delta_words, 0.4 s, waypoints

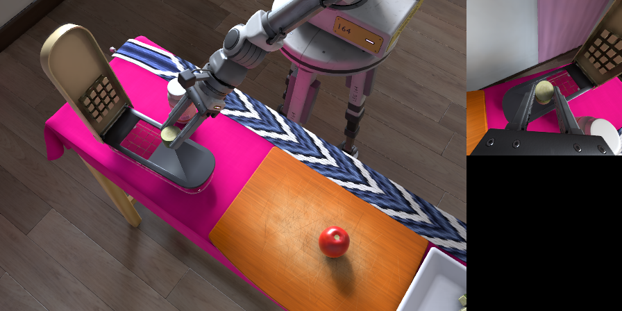R -145 780 447, -63 70 -35, -48 0 88, 35. Camera 893, -2 89 46, 100 2 0

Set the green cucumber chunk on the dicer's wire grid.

R left 69 down 21 away 26 cw 5 close 9
